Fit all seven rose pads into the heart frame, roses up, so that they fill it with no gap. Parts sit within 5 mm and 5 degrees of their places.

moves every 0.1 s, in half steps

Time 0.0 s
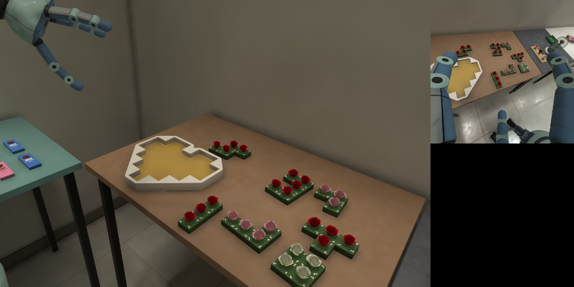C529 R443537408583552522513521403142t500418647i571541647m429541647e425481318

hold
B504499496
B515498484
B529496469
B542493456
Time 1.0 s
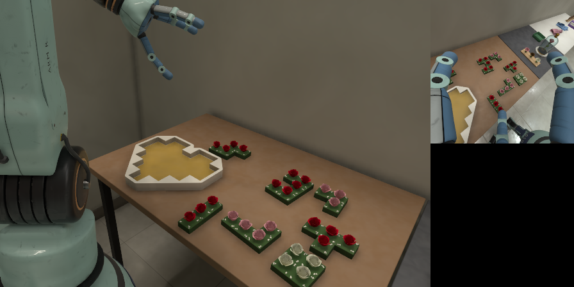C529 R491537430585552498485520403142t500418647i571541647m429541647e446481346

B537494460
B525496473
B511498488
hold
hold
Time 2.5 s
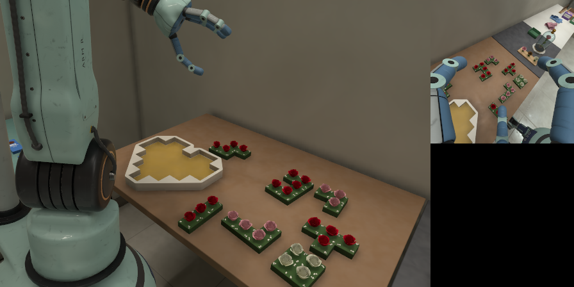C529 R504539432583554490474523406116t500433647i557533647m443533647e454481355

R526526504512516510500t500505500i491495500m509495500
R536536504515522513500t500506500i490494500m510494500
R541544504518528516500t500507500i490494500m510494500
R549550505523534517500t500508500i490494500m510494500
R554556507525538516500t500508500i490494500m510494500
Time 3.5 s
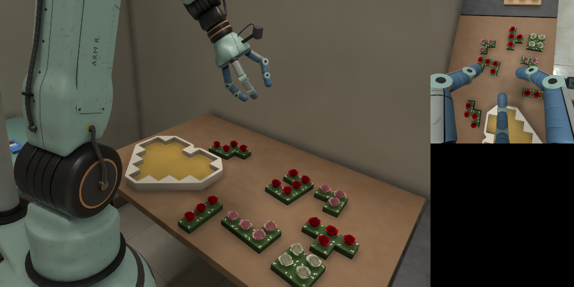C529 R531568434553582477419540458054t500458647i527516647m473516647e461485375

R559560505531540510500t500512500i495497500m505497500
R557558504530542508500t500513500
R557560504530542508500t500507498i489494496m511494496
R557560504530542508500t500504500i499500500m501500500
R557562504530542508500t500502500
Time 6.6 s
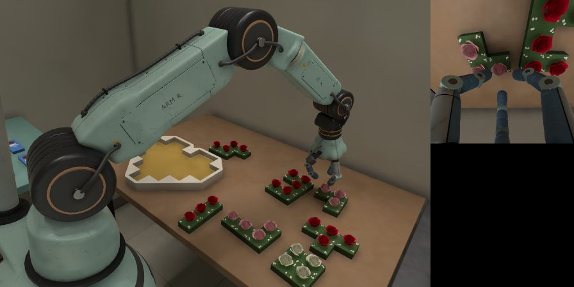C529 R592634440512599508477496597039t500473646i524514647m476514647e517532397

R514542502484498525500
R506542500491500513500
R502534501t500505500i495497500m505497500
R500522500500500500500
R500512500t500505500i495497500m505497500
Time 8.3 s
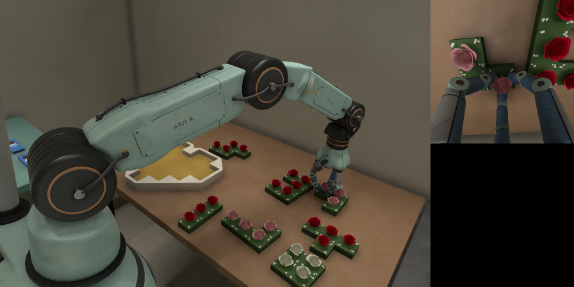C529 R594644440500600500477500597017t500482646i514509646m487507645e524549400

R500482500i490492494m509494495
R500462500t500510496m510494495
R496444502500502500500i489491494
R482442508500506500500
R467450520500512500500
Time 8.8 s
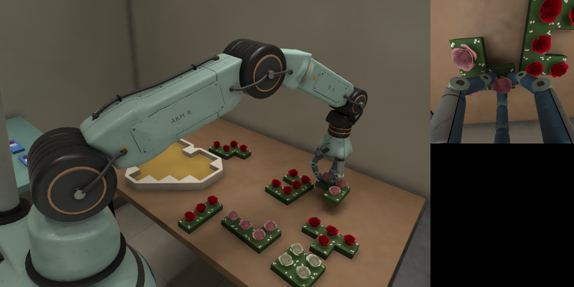C529 R592634440500600500479500598016t500482646i514508646m487507645e521542399

R440468533499520502500
R416486546499530502500
R398496555500536500500
R391500560500538500500
R388500560499538502500
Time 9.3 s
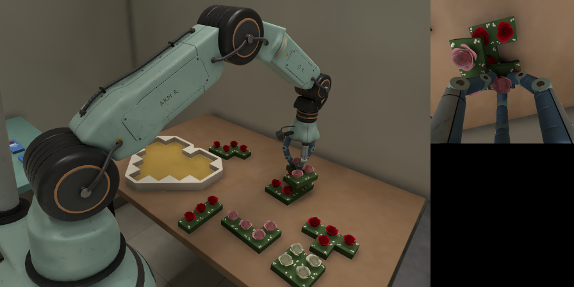C529 R570630453501600500506500600016t500482646i514508646m487507645e509528405

R386500563499540502500i490490494m510493495
R387498561500540500500
R387498561500540500500
R387500561499540502500
R388500560499540502500
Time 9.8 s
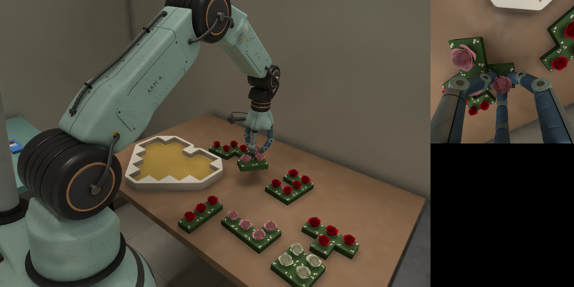C529 R538630471500600500543500590016t500482646i514508646m487507646e493520413

R390500561500540500500
R390500561500540500500
R389500563502540501500
R391498560502540501500
R391498560500540500500
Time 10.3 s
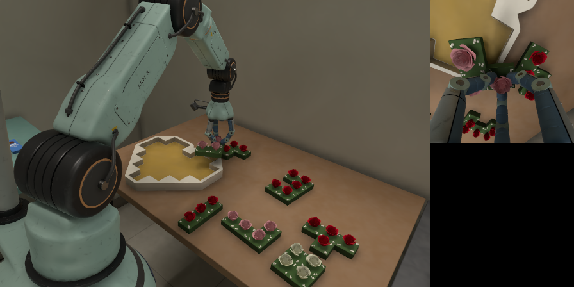C529 R508630488500600500573500568016t500482646i514508646m487507646e479519421

R390500561500540500500
R389502563500540500500
R389502563500540500500
R395504558502538501500
R407510550502534501500
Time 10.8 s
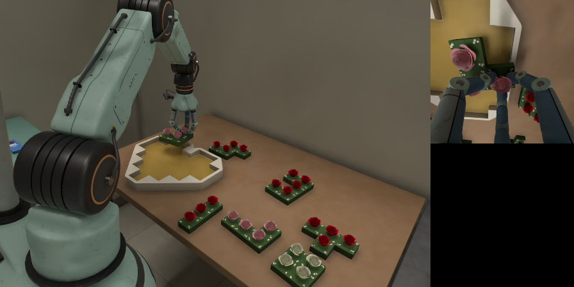C529 R478630505500600500593500537016t500482646i514508646m487507646e465525430

R431516538500524500500i490489493m509493494
R455518525500516500500
R478514513
R495508503
R500502500502500501500
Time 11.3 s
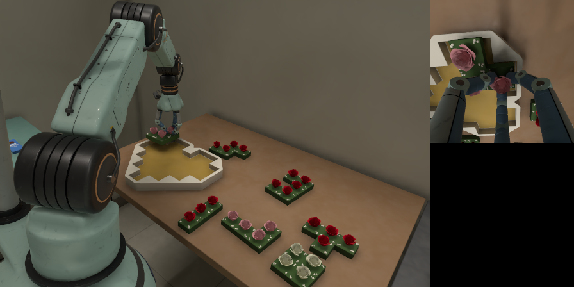C529 R466634511500600500597500524016t500482646i514507646m487507645e459531434

Rt500511495i490490494m508493495
hold
hold
R503502500
R506504500
R507504498502502501500
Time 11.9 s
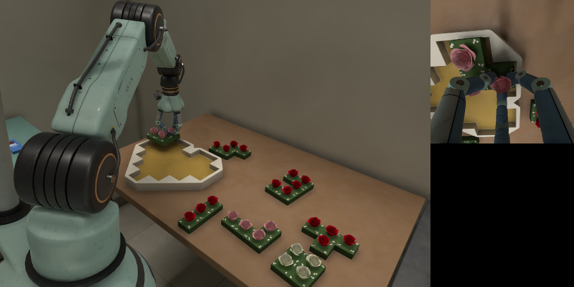C529 R467634511500600500597500524016t500482646i514507646m487507646e460531434

R507504498
R507504498
R507506498503502500500
R506506500
R503506500
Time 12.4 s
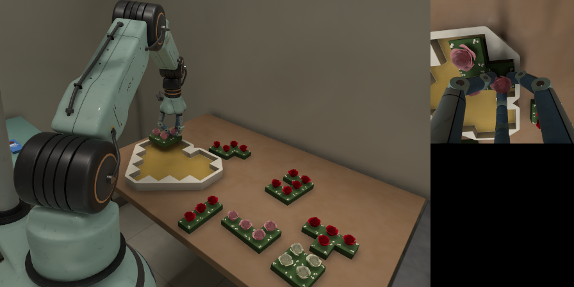C529 R469636511499600502598500522016t500482646i514507646m487507646e461530434

R500510500m507494496
R500512500
R500510500
R500510500
R499510502
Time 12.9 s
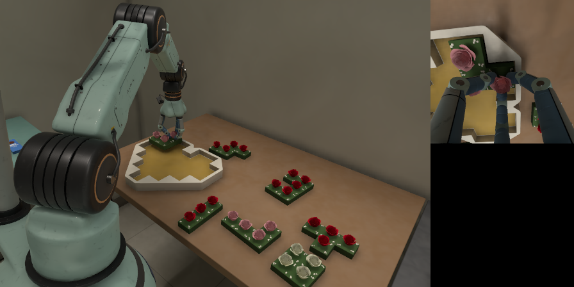C529 R469639510499600502598500522016t500482646i514507646m487507646e461532434

R500512503
R500512503
R500510503
R500508503
R499510502
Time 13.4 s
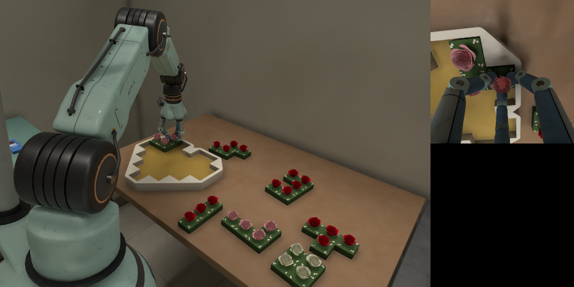C529 R469642511499600502598500522016t500482646i514507646m487507646e461534435

R499508502
R500504500
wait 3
R500500500t500509496i493492495m505495497
R500498500t500503499i498497499m502498499
Rt500499500i501501500m499501500
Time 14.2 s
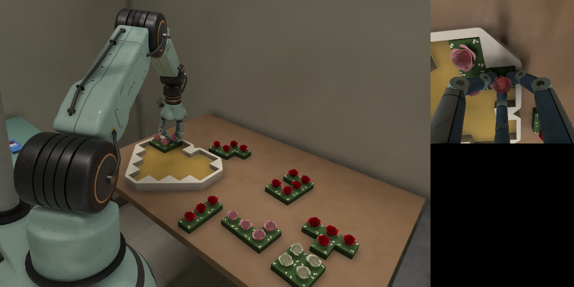C529 R469642511499600502598500522017t500482646i514508646m487507646e461535436

R500498500t500497500i503502500m497502500
R500498500t500495500i504502500m496502500
Rt500489500i511506500m488507500
R499498502t500490500m490506500
Rt500496500i506504500
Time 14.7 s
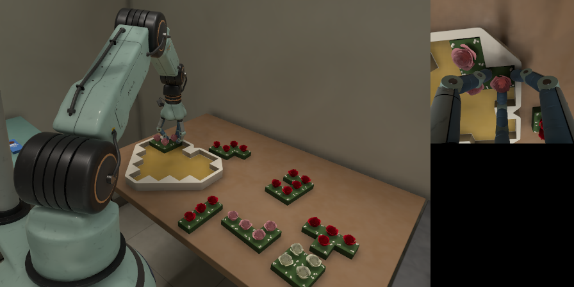C529 R469642511499600502598500522038t500471646i523513646m477513646e461535436

R500498503
R500496503
R499492502
R500486500
R500472500
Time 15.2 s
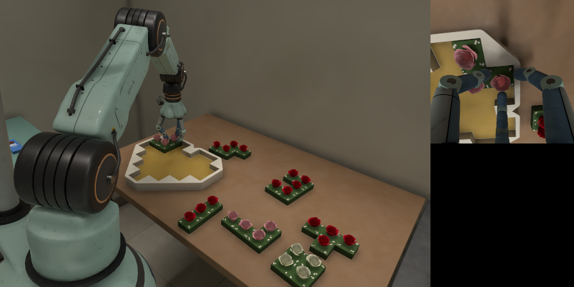C529 R469640512499600502598500522042t500471646i525514646m475514646e461534435

R503458500
R510454498500498500500
R525460492500496500500
R553472485507492498500
R580488474514488496500
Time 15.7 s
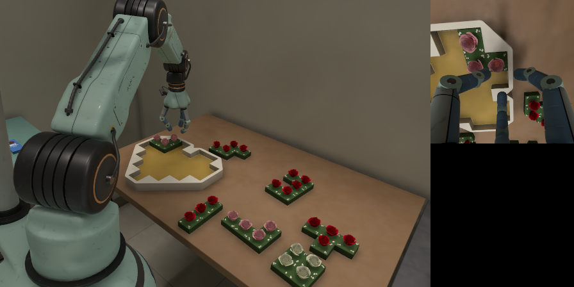C529 R475630510500600504597499526042t500471646i525514646m475514646e463527431

R602496466523486491500t500503499i496498499m504498499
R616500463527484487500t500501500i499499500m502499500
R620504461527482481500t500503499i496498499m504498499
R615508464524484478500t500499501i501501501m498501501
R601512468517486480500t500503499i496498499m504498499
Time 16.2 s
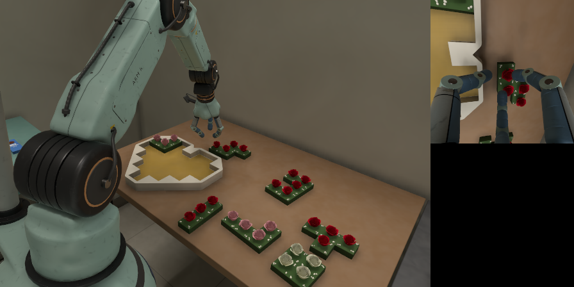C529 R506630501511595528590479537037t500473646i523513646m477513646e475516419

R579514475509490487500t500499501i501501501m499501501
R551512486504494493500
R525508492
hold
hold
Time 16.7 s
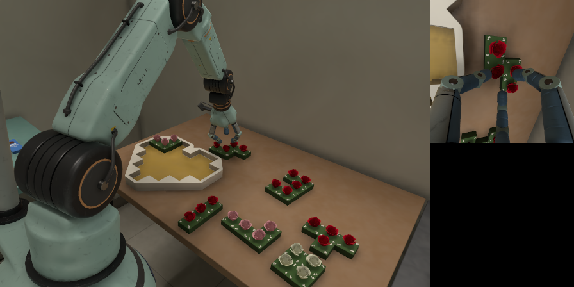C529 R518632497516593532587471541038t500472647i523514647m477514646e481516417

hold
R500500500
hold
R502500501495500503500
R503502505486500507500
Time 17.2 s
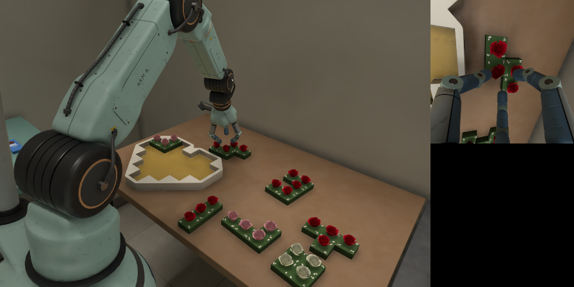C529 R518632497514595529587474542039t500472647i523514647m477514646e481517418

R505508510471498512500
R505518512460498519500
R505530512463500518500
R506540508471500515500
R503542503484500507500
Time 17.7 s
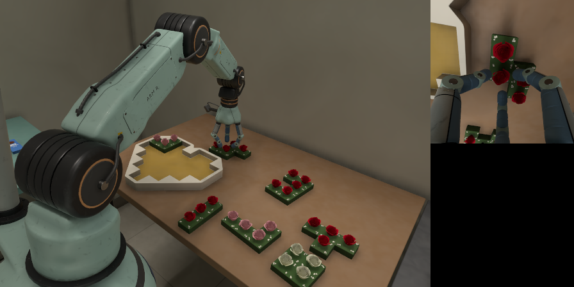C529 R519640499500600501589500546039t500472647i523514647m477514646e485535428

R500536500t500506500i495497500m504498500
R498524499
R500512500t500506500i495497500m504497500
R500504500t500506500i495497500m504497500
Rt500505500i495497500m504497500
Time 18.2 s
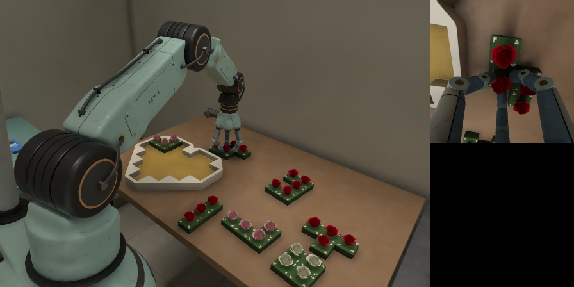C529 R519644499500600500589500546024t500481647i517510647m482511647e486540430

Rt500506500i495497500m504498500
Rt500506500i495497500m504498500
Rt500502499i498499499m502499499
Rt500504497i493496496m507496496
Rt500507495i489494493m512493493
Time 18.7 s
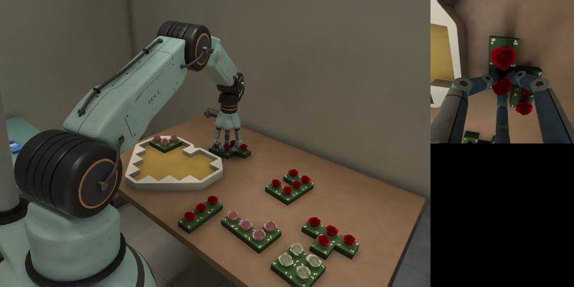C529 R519644499500600500589500546015t500486646i513507646m485509646e486540430

Rt500509495i487493492m513492493
Rm512493494
Ri488494494
hold
R500494500
R500484500
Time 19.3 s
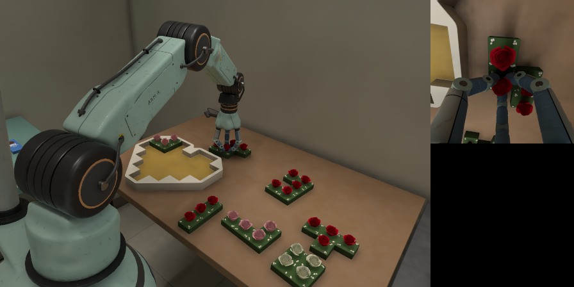C529 R519644499500600500589500546013t500486645i512507645m486508645e486540430

R500464497500498500500
R497450492500490500500
R491452479500476500500
R485466466500460500500
R478482452499442502500
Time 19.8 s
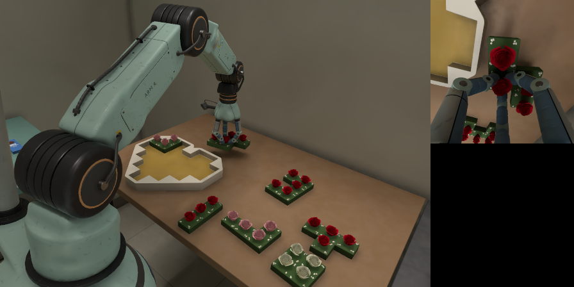C529 R517634494501600500579499561013t500486645i512507645m486508645e484529425

R473494443499428502500
R470498437500422503500
R471498436500420503500
R471500436500420500500
R471500436500422500500i488496494
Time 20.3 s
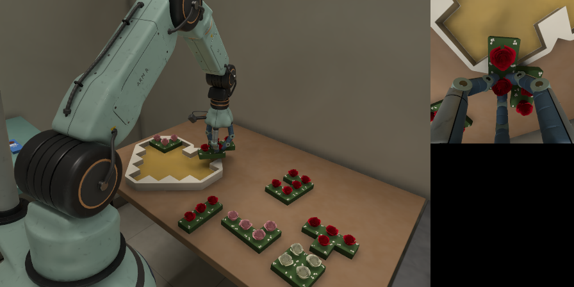C529 R509633478500600501518499598013t500486645i512507645m486508645e480515416

R473502440499426502500
R475504447499432502500
R481508460499450502500
R488510474499468502500
R495510488500484500500
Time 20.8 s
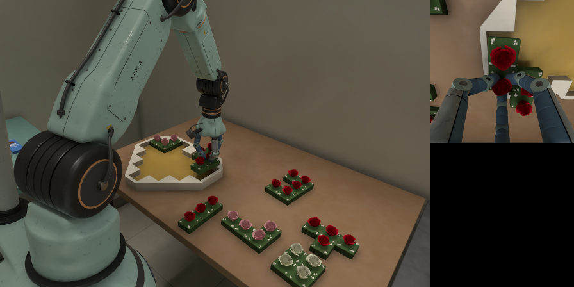C529 R503635465500600500465500594013t500487645i512507645m485508645e478509411

R500506497
R500502500
hold
hold
R498500499500498500500
R498502499500496500500
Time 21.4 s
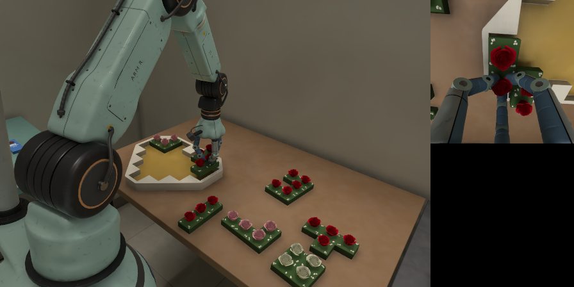C529 R503635464500600500462500593013t500487645i512507645m485508645e478509411

R497504500
R497506500
R498508499
R500508500
R500508500
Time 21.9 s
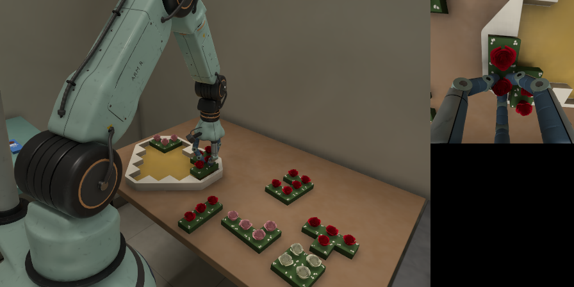C529 R503637464500600500461500592013t500487645i512507645m485508645e478509412

R500510500
R501510498
R501508498
R500508500t500507497m513493493
R502508501
